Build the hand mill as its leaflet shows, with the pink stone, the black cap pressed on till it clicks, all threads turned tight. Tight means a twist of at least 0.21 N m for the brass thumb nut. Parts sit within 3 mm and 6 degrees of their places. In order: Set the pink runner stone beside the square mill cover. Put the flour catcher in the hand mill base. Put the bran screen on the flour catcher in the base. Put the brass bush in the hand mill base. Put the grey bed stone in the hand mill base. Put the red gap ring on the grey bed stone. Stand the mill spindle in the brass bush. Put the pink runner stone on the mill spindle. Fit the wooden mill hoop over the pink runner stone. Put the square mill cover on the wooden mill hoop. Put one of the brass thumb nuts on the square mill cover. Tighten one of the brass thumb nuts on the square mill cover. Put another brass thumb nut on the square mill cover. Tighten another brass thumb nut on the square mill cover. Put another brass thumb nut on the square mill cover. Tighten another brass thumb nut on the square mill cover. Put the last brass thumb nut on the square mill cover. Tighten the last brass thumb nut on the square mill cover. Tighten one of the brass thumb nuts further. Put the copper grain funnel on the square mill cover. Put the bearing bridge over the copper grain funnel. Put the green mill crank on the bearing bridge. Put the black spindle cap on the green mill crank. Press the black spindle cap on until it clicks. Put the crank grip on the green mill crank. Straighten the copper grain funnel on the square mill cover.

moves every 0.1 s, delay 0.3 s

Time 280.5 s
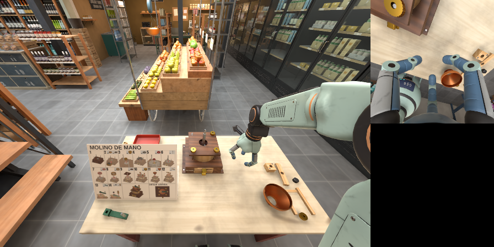C541 R571630335499600500600501494050t500467646i528516647m472517647e559517265 E500541

R544516471499487499500
R545516470500487499500
R545516470500487499500
R545516470499487499500
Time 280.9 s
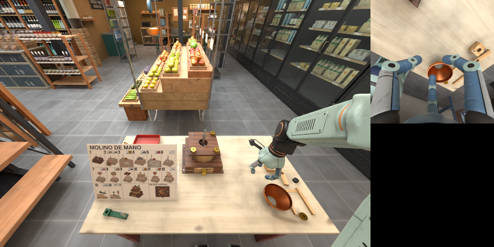C541 R591637322499600500599501514050t500467646i528516647m472517647e564517263 E500541

R544516470499488499500
R544516470500489499500
R545516470500490499500
R544518471499491499500
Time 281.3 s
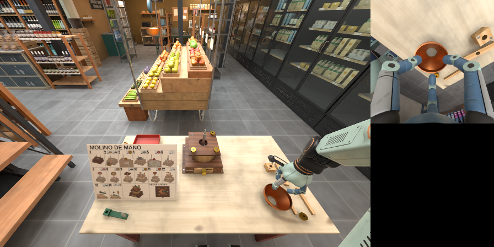C541 R611644309499600500594501533050t500467646i528516647m472517647e571518264 E500541

R538525475499493499500
R531530480499495499500
R520529487
R510524494500499499500
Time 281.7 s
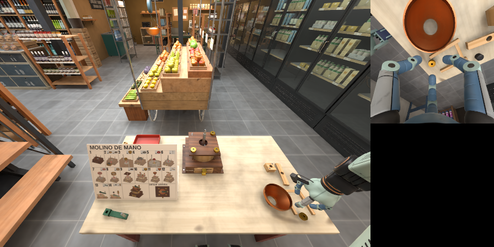C541 R630651296499600500588501547050t500467646i528516647m472517647e583522266 E500541

R504514498
hold
R500500500
hold
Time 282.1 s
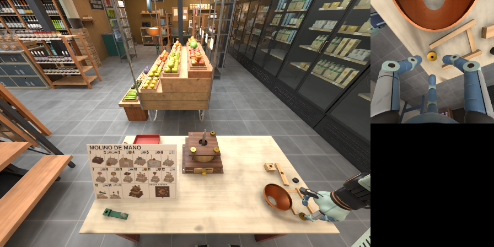C541 R640663290499600500586501552050t500467646i528516647m472517647e595529270 E500541

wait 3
R500508500t500505500i496498500m505497500
R500515500
R500520500t500505500i496498500
R499521500t500504499i495497498m506497498
